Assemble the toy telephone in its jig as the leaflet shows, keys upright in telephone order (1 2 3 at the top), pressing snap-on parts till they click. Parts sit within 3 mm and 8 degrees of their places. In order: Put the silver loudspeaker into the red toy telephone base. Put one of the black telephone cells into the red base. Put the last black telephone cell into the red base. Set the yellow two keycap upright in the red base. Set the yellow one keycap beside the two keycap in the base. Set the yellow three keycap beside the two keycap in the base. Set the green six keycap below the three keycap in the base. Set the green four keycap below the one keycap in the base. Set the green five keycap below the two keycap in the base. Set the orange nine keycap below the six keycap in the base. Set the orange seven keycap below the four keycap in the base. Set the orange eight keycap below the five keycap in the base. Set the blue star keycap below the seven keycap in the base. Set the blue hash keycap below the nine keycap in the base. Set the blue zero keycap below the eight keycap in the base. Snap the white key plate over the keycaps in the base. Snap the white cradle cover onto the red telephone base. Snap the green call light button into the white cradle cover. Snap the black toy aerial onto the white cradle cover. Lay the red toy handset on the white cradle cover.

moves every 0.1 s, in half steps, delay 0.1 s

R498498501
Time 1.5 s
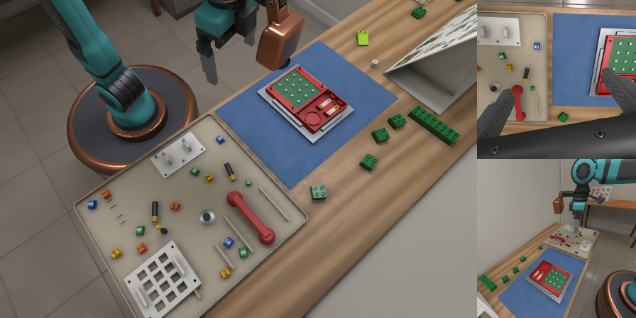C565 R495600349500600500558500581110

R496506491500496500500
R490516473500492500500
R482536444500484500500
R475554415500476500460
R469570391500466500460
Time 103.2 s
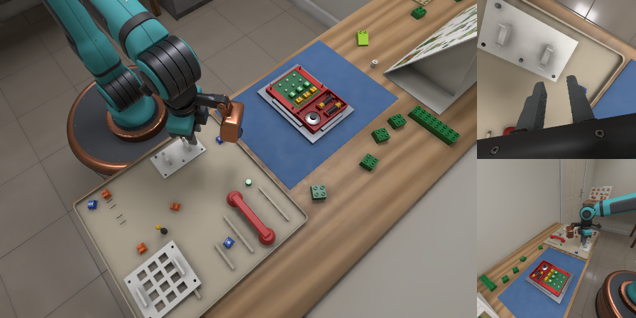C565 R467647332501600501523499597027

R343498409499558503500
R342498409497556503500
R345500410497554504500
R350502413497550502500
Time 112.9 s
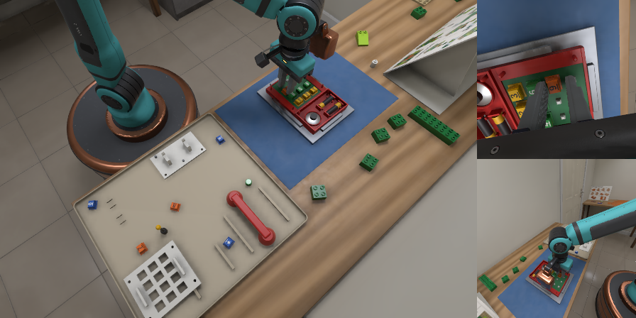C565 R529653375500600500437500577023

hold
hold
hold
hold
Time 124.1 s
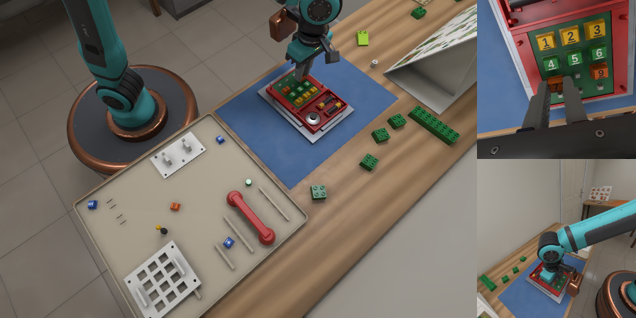C565 R540652384500600500423500437017

R497510500
R497506500
hold
R498500499
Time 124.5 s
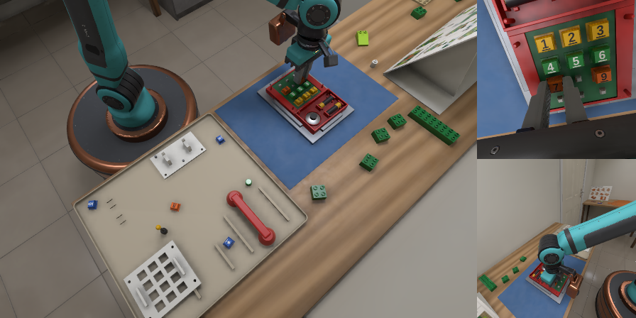C565 R540654384500600500423500437017

hold
hold
R498498499500500500510
R497498500500500500505
hold
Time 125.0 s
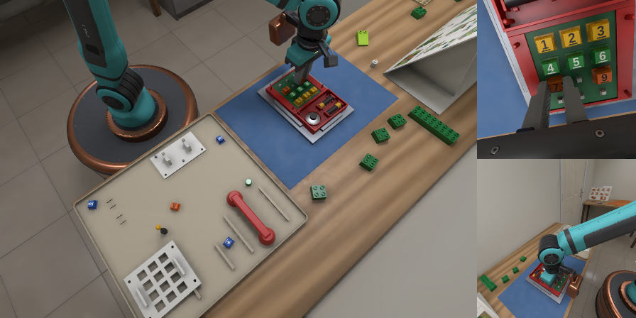C565 R540654384500600500423500437026

hold
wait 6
R497478500
R494462495500504500500
R472454472500520500500
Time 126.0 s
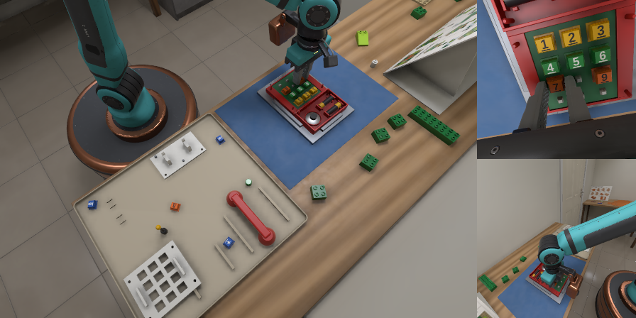C565 R540654384500600500423500437022

R444458442500538500500
R415472411500560500500
R399482390500576500505
R388490379500588500500
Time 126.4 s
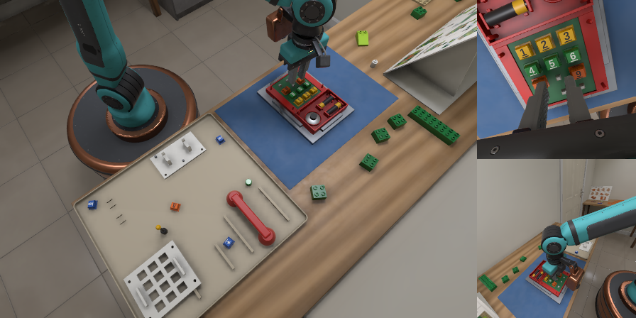C565 R534648377500600500414500449022

R385496375500596500500
R384498375498600499500
R384498375498602500500
R385498377498604500500
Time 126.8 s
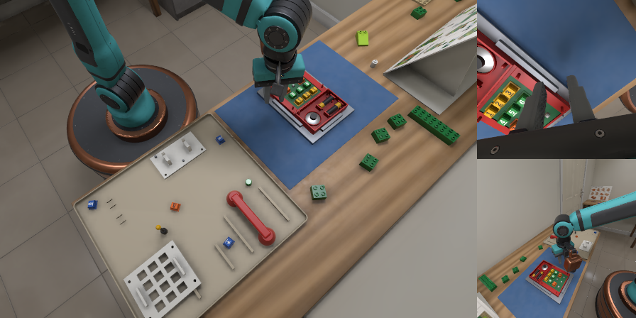C565 R517647359500600501400500496027

R386498378498604500500
R388498381498604500500
R389498380498604501500
R387498380499604503500
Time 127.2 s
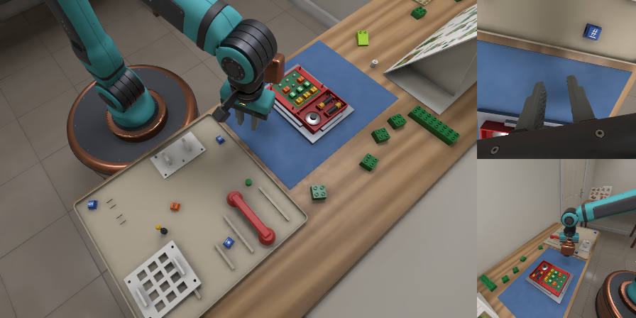C565 R500647340501600500413500549027

R387498378498604501500
R385498375499604501500
R384498374499602502500
R386500376499596502500
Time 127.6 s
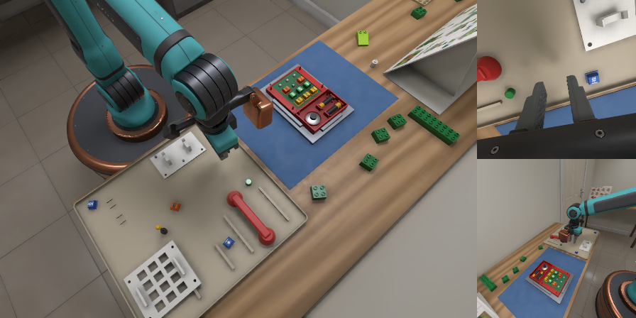C565 R485647323501600501446500584027

R391502382497588501500
R402508395498576501500
R416512410498562502500
R439518433498546502500
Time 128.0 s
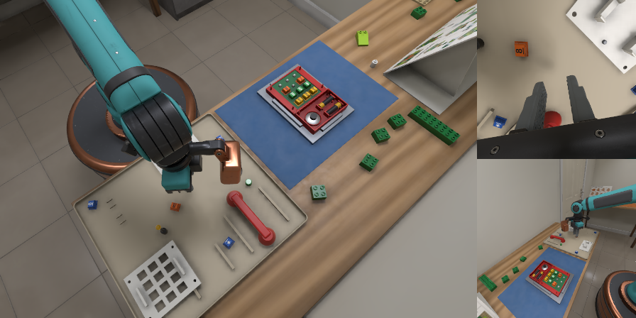C565 R466647302501600501499499600027

R459520455498532502500
R477516477498520502500
R488510490
hold
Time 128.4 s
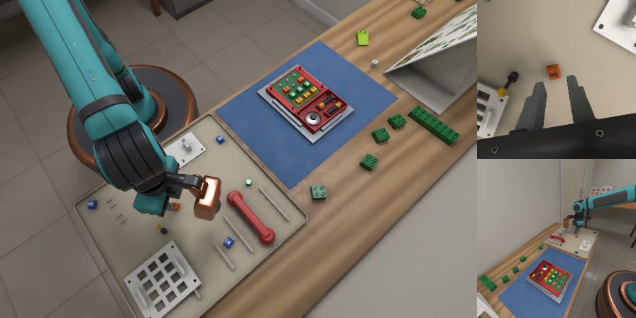C565 R458650293500600500521500598027

hold
hold
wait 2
R501498504
hold
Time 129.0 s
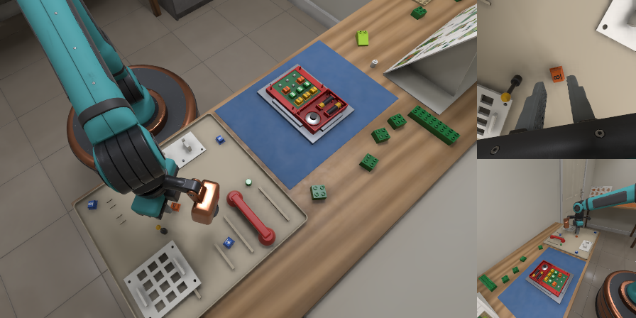C565 R458651293500600500523500597027

hold
R501496504
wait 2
R500514502
R500528502
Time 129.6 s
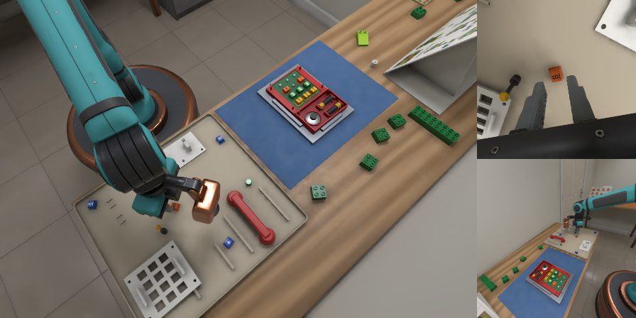C565 R458651293500600500522500597027

R500538502
R500538502
R498530502
R500522502
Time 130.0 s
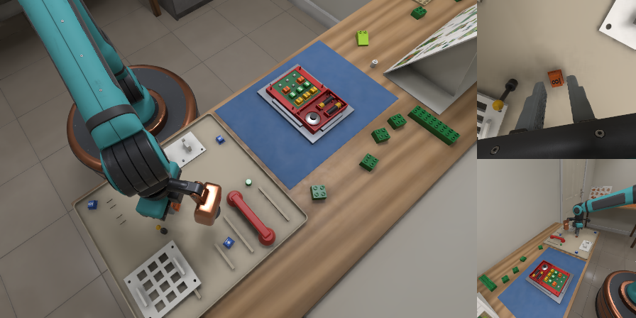C565 R458656293500600500522500597027

hold
hold
R498500502
hold
